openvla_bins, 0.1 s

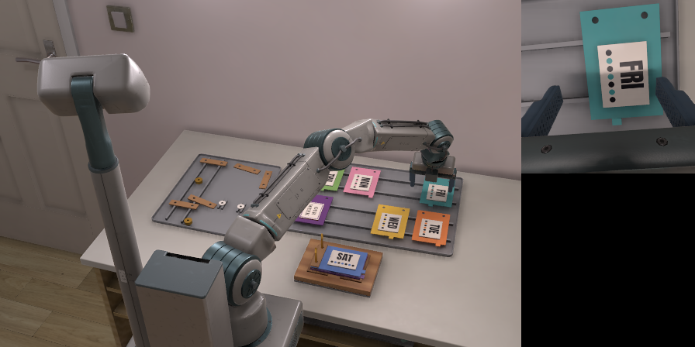R 493 32 1974, 15 58 80, 95 14 -28, 96. Base. Camera 1285, -6 -80 -59

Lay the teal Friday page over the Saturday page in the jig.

132 128 133 128 128 128 222 128 128 128
